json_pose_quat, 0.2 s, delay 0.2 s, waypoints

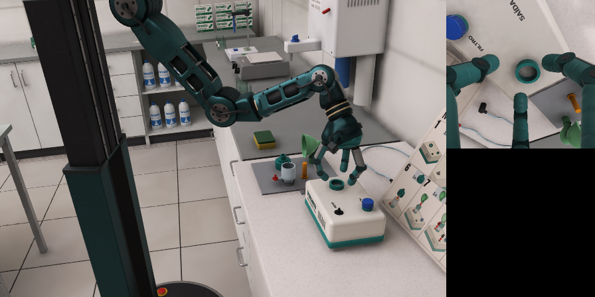R 579 -138 138, 1 0 -100, -62 79 0, 55, tips 0 -36 152, 31 18 152, -31 18 153. Base. Camera 418 -1030 682, -13 88 -46, 99 11 -7
{"arm": {"position": [0.579, -0.138, 0.138], "rotation": [0.004, -0.325, 0.946, 0.001], "gripper": 0.055, "thumb": [0.000, -0.036, 0.152], "index": [0.031, 0.018, 0.152], "middle": [-0.031, 0.018, 0.153]}, "base": [0.000, 0.000, 0.000]}

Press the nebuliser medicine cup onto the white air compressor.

{"arm": {"position": [0.514, -0.050, 0.128], "rotation": [-0.002, -0.370, 0.929, 0.004]}, "base": [0.000, 0.000, -0.001]}
